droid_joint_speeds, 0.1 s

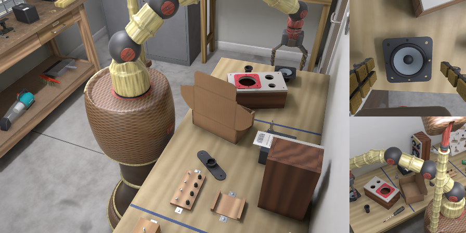R joints -41 49 17 57 0 57 125, 606 508 83, 0 -1 -100, -99 -11 0, 120. Torso joints 286. Base. Camera 692 -876 935, -35 66 -66, 91 41 -7

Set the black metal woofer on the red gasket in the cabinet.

[0.00, 0.02, 0.02, 0.00, 0.00, -0.04, 0.00, 0.09, 0.000, 0.000, 0.000, 0.00]
